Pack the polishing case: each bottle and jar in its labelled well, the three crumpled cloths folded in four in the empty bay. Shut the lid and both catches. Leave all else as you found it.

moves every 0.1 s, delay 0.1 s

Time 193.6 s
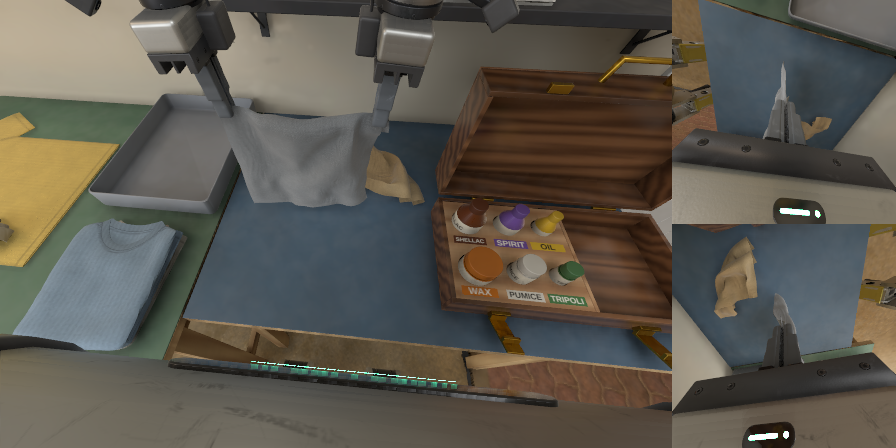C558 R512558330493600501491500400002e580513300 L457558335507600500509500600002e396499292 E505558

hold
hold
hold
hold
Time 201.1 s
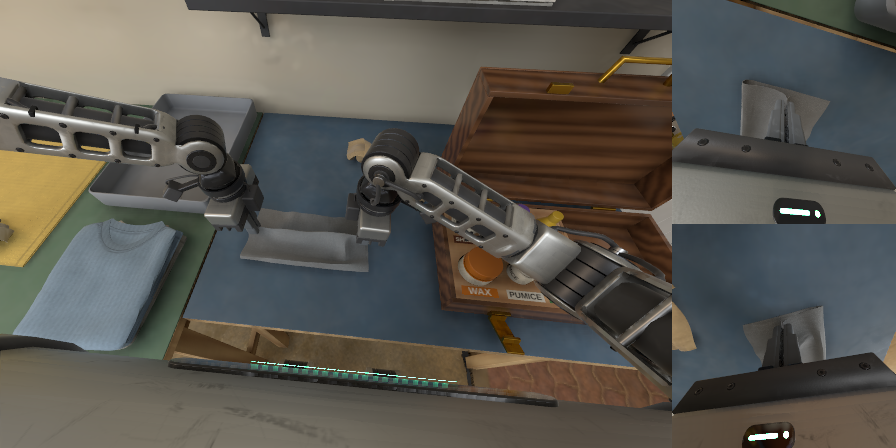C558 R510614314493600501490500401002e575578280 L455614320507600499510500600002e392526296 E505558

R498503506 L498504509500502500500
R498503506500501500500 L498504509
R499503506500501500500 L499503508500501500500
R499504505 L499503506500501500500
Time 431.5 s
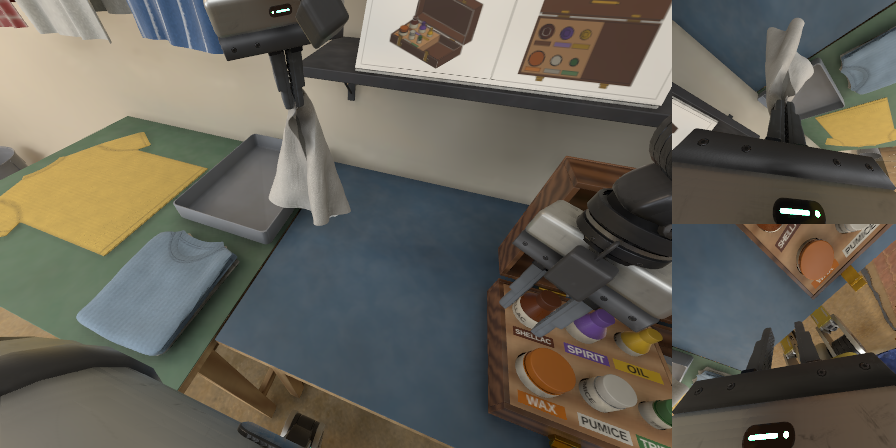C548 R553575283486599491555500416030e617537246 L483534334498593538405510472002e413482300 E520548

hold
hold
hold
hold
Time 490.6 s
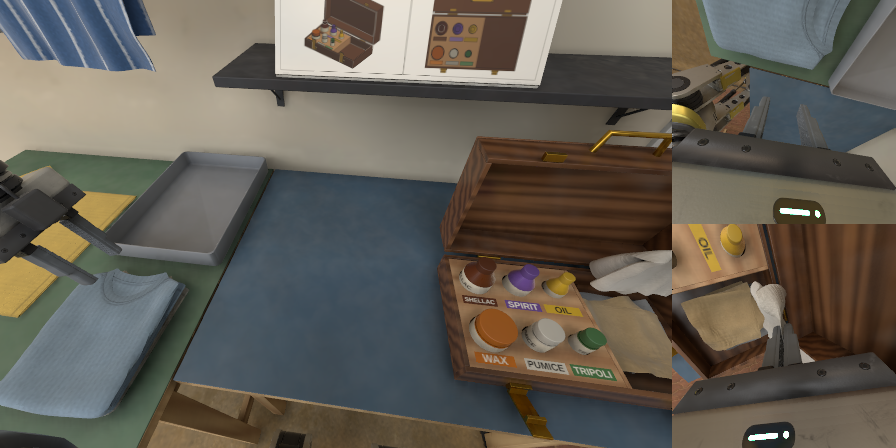C547 R624581318503590544505456590003e627527222 L410578296534594498505500600039e368535230 E503547

E367493
E387494
E418496
E453498
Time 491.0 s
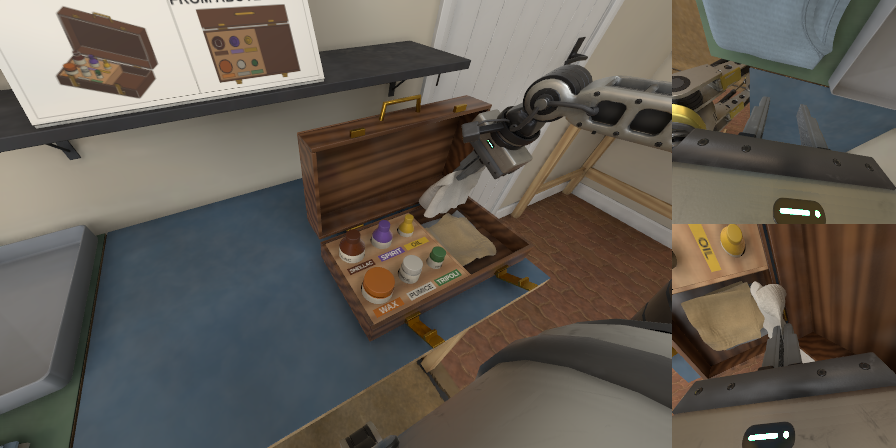C545 R555582373478590538455456578003e610528294 L388578237529594517449500586039e389535159 E469545

hold
hold
hold
hold
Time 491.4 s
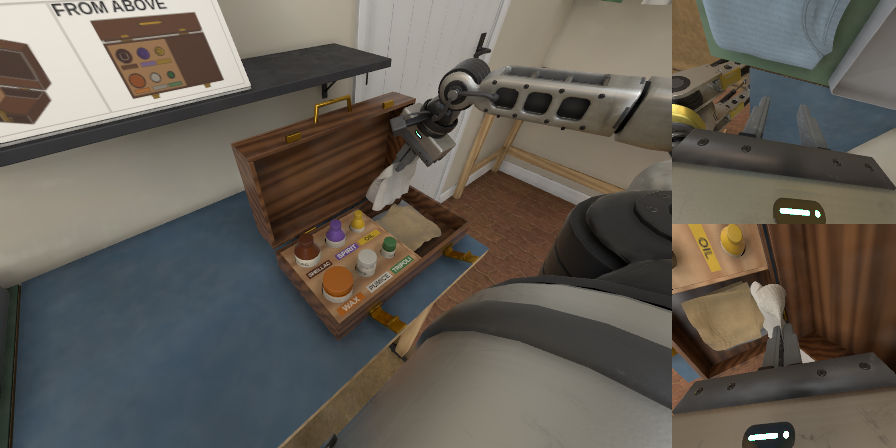C545 R531582380472590534443456569003e599528311 L388578219526594521436500577039e402535142 E460545

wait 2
R500501500
R501502499
R502504499
R503505499501500501500
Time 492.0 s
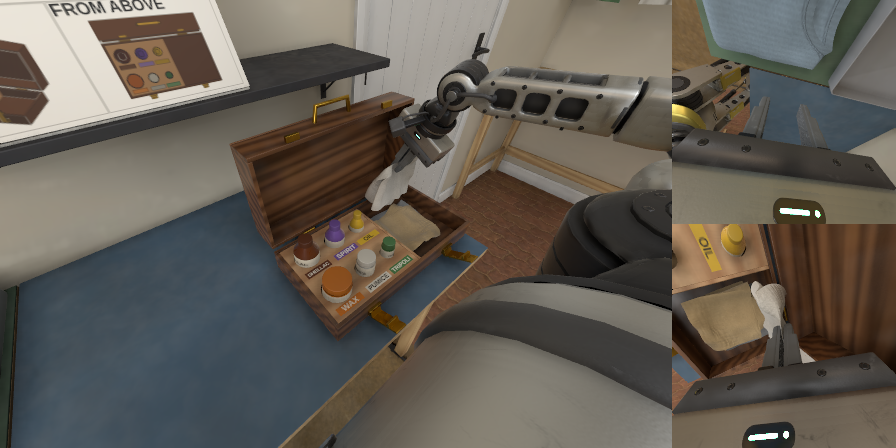C545 R531582380472590534443456569003e599528312 L388578219526594521436500577039e403535142 E460545

R503505499
R503504498
R502504498
R502505498
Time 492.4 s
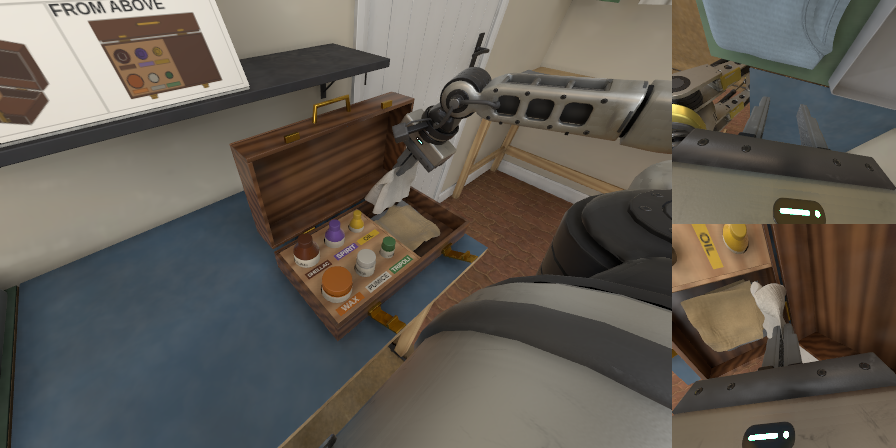C545 R532585379472589535443455569003e599527310 L388578219526594521436500577039e402535142 E460545

R503505499501500501500
R503504499
R503504499
R502505499
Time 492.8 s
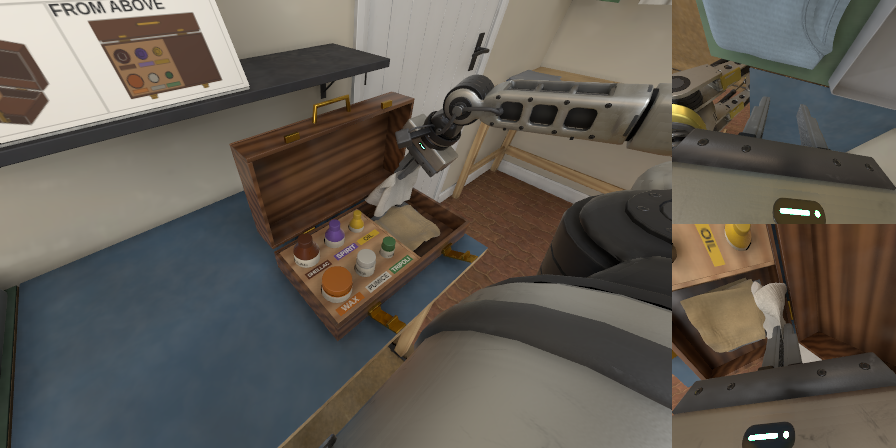C545 R534587379471589536443454568003e600527309 L388578219526594521436500577039e402535142 E460545

R500505501501500501500
R499504502
R498504503
R497503504501500500500
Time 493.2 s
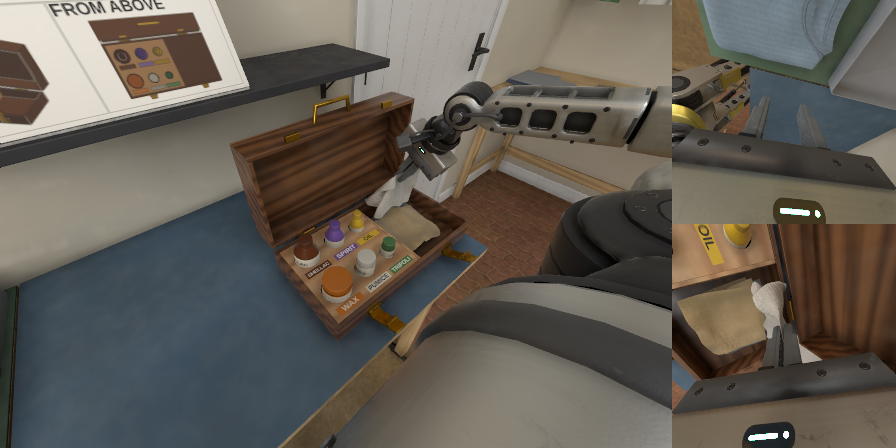C545 R534589379470588536444453568003e600527309 L388578219526594521436500577039e402535142 E460545

R497502505
R496501505
R496501504501500501500
R496501504
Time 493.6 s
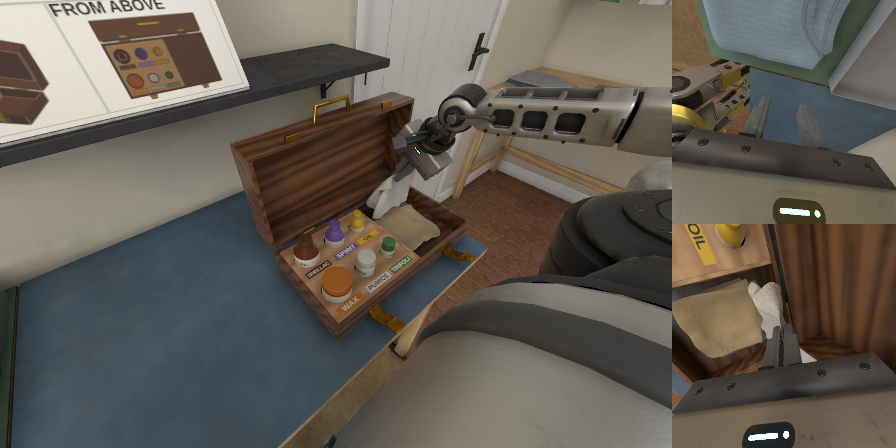C545 R532590381470588537444452568003e599527311 L388578219526594521436500577039e402535142 E460545

R497502504
R497502504
R497502504501500501500
R497502504
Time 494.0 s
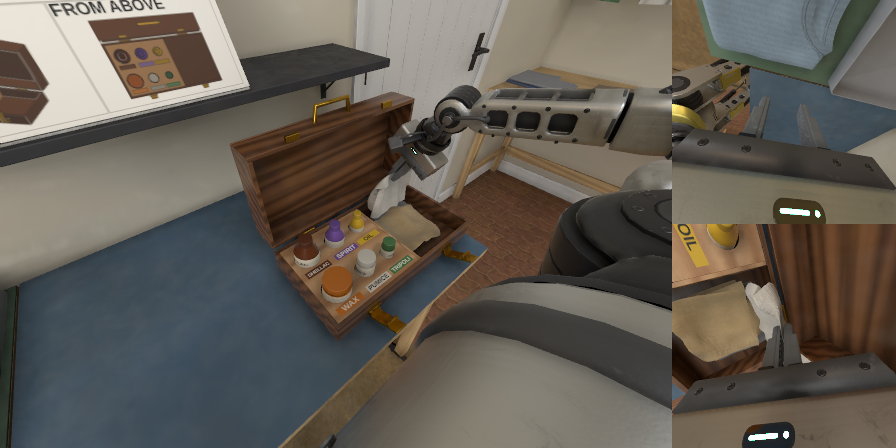C545 R531590383469587538444451567003e598528312 L388578219526594521436500577039e403535142 E460545

R497503504
R497504503
R498505502
R499505501
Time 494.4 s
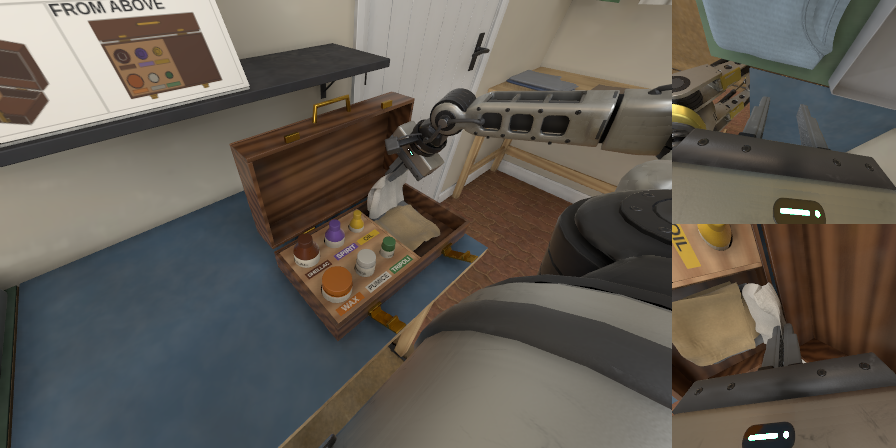C545 R529592384468587538445450567003e597528313 L388578219526594521436500577039e403535142 E460545

R500505500
R501505499
R501505499
R502504498
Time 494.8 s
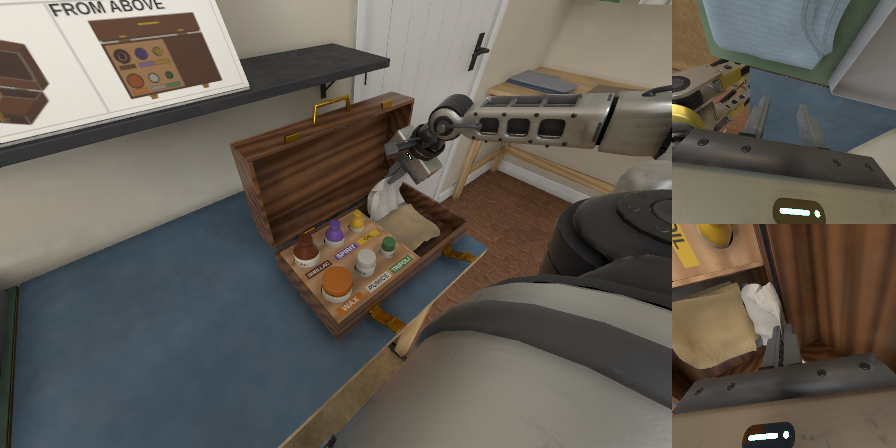C545 R529594384468587538445450567003e597529314 L388578219526594521436500577039e402535142 E460545

R503503497
R503502496
R503502496
R503502496
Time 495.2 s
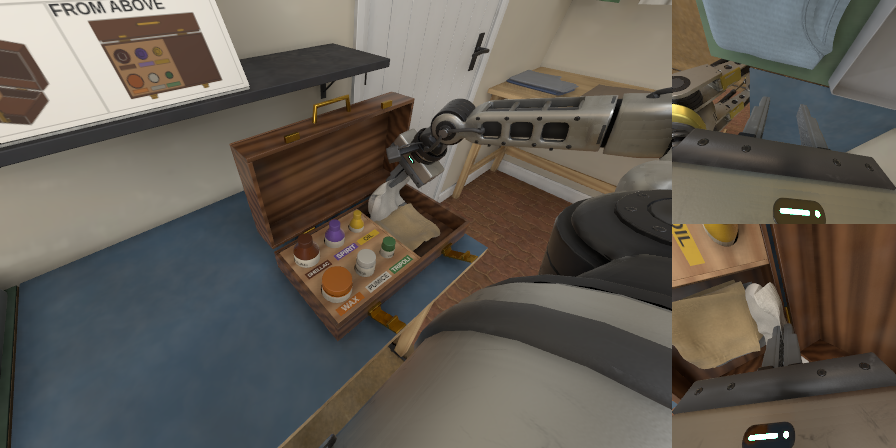C545 R531595383468587538445450567003e597528313 L388578219526594521436500577039e402535142 E460545

R504501495
R504501495
R504501496
R503501496e504502496
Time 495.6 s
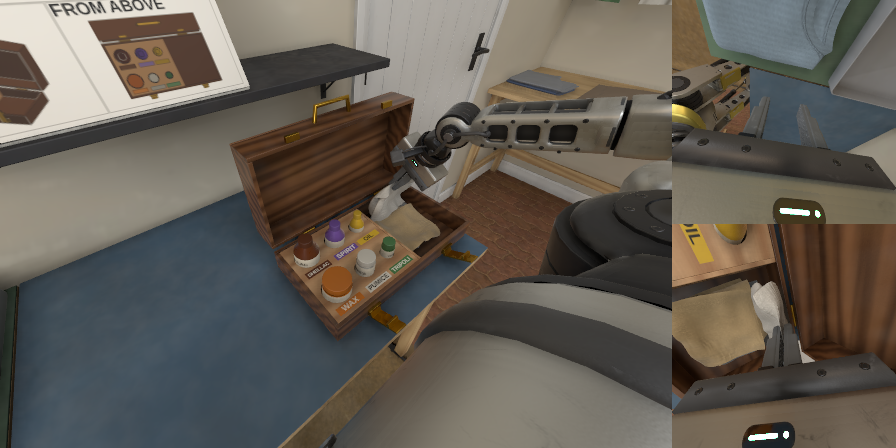C545 R532596381468587538445450567003e599528311 L388578219526594521436500577039e402535142 E460545

R503501496
R503501496
R504502496
R504502496
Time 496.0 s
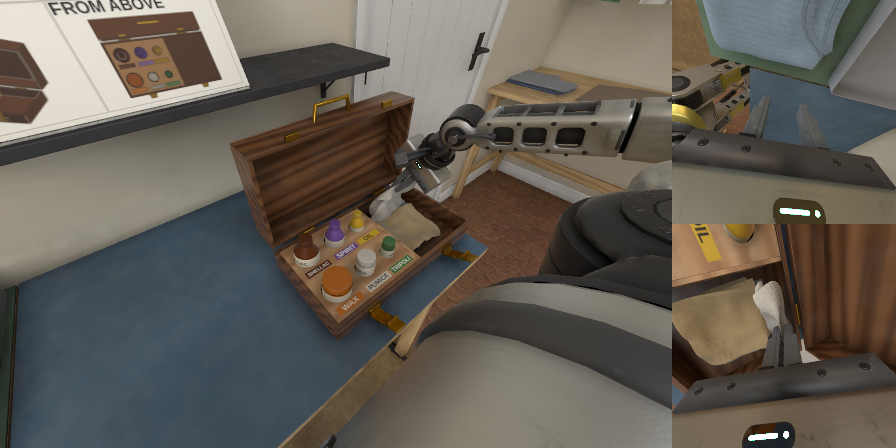C545 R534596379468587538445450567003e600528310 L388578219526594521436500577039e402535142 E460545

R503501496
R503501495
R503502495
R503503496
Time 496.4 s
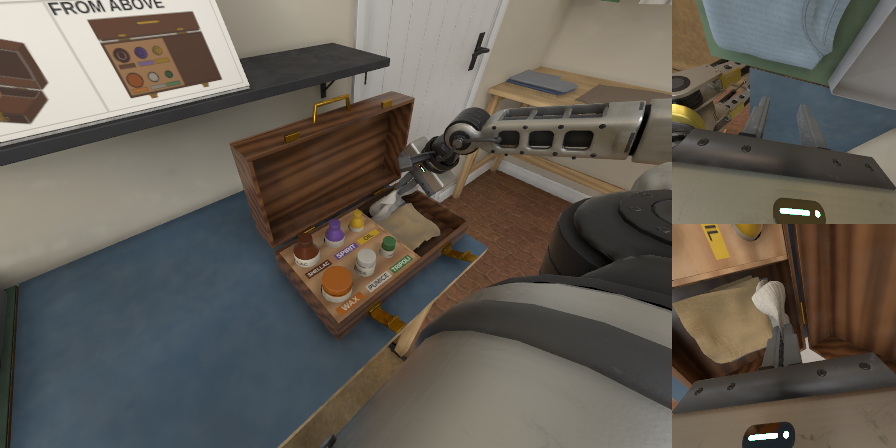C545 R535597377468587538445450567003e601527308 L388578219526594521436500577039e402535142 E460545

R503503497
R503502496
R504502496
R504502496
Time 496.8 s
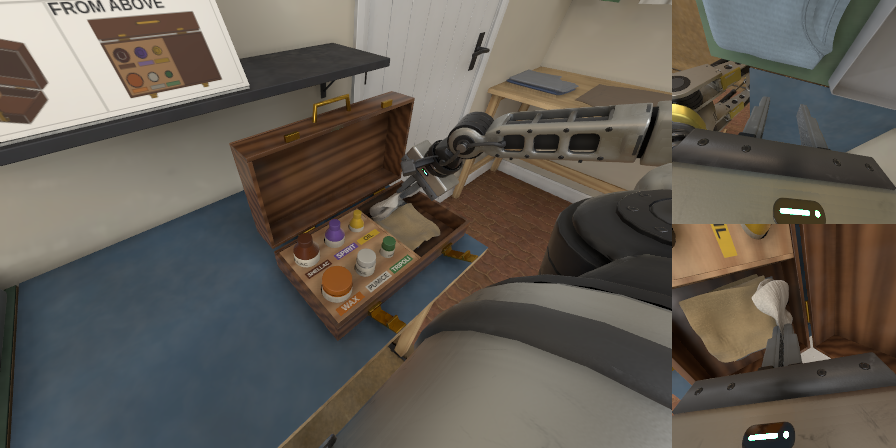C545 R537598376468587538445450567003e602526306 L388578219526594521436500577039e402535142 E460545

R503503496
R503503496
R503503496
R503502496
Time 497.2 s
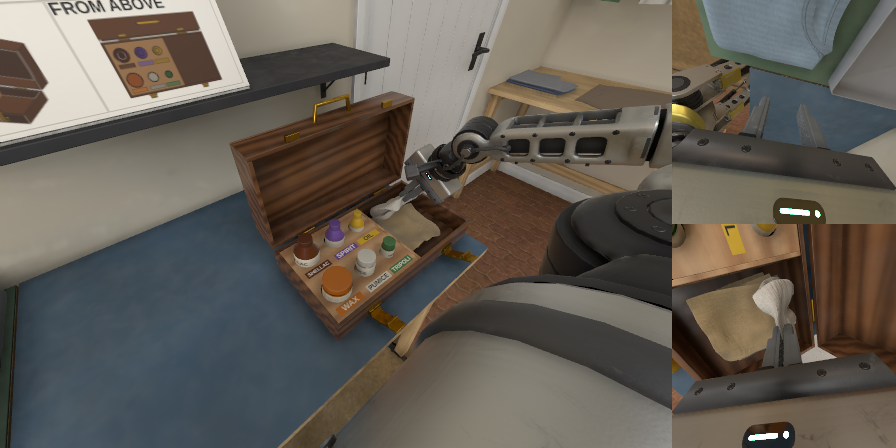C545 R538599374468587538445450567003e603526305 L388578219526594521436500577039e402535142 E460545

R503502496
R503502496
R503503496
R503503496
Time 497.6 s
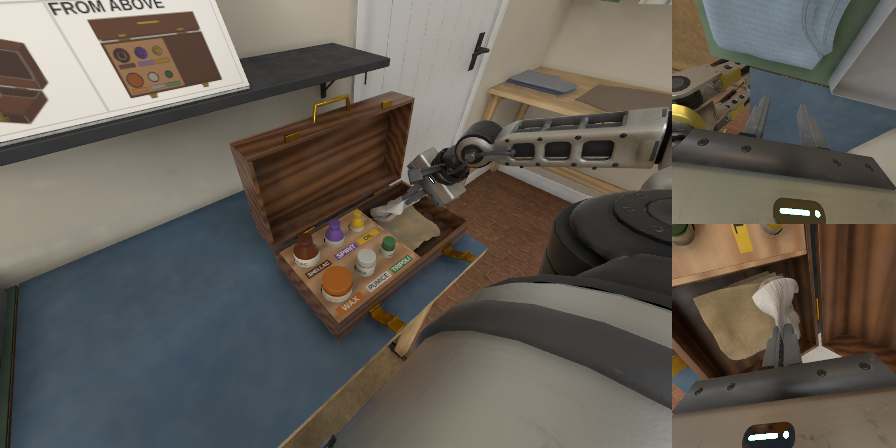C545 R539600372468587538445450567003e604525303 L388578219526594521436500577039e402535142 E460545

R504503496
hold
hold
R500500500
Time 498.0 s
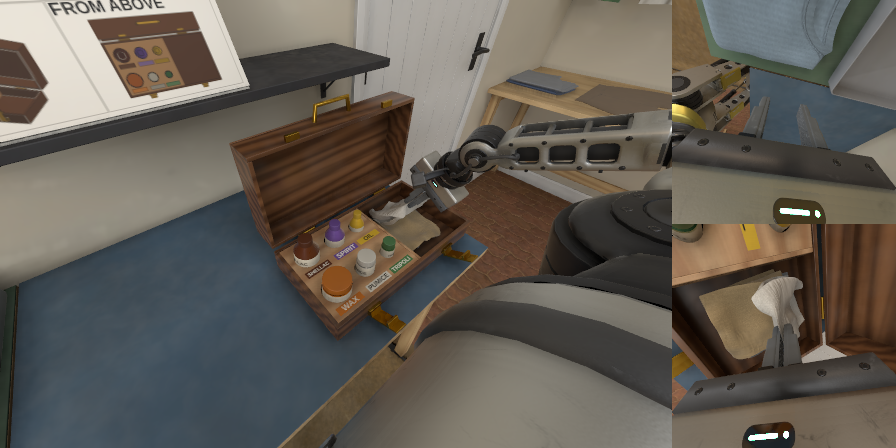C545 R541601371468587538445450567003e604525302 L388578219526594521436500577039e402535142 E460545

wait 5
R501502498
R503503497
R503503496e503502495
R502503496
R502504497
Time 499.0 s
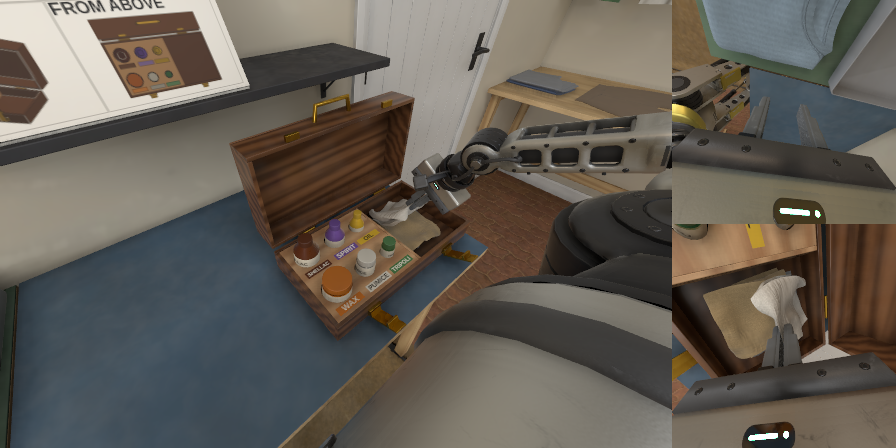C545 R542602370469587538445450567003e605525301 L388578219526594521436500577039e402535142 E460545

R503504496
R503503496
R503503496
R503504497
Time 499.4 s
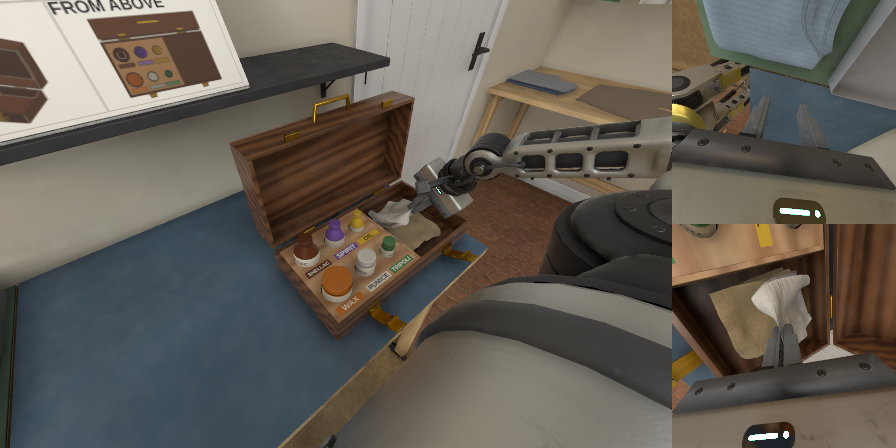C545 R543603368468587538445450567003e605525300 L388578219526594521436500577039e402535142 E460545

R503504497
R502503497
R502503496
R503504496
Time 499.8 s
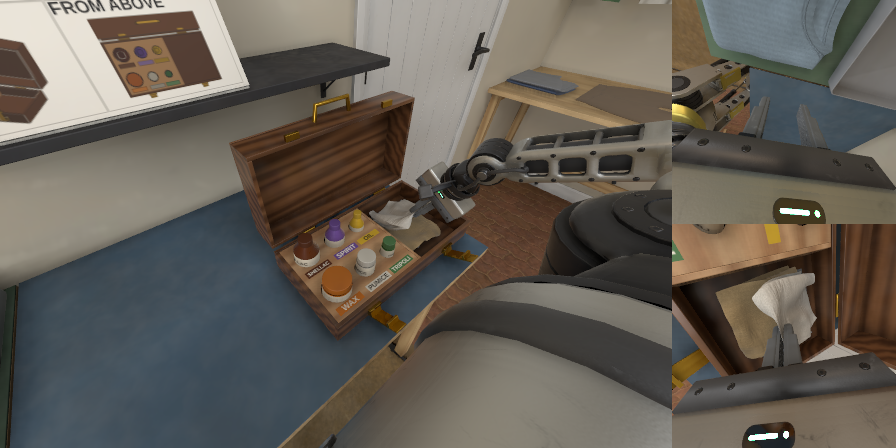C545 R544605367468587538445450567003e606524299 L388578219526594521436500577039e402535142 E460545

R503504497
R502504497
R502504497500501501500
R503504497
